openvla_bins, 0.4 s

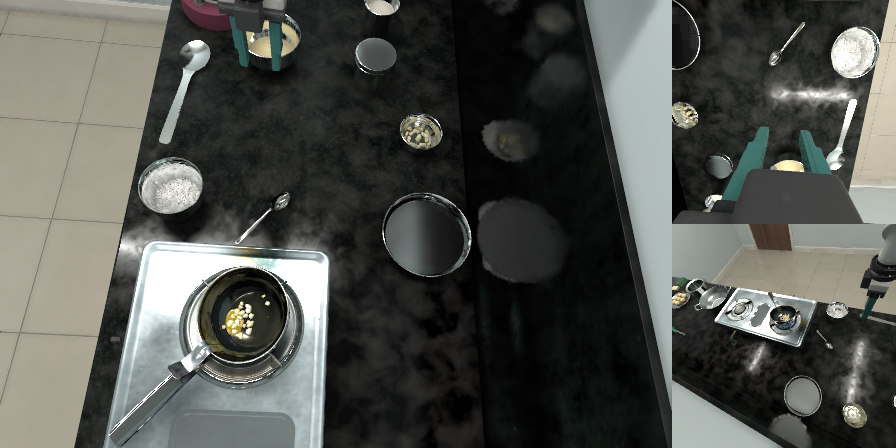R -108 -237 698, -7 34 94, -99 -13 -3, 35. Camera 862, 9 -38 -92

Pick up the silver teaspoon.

119 190 179 145 154 167 78
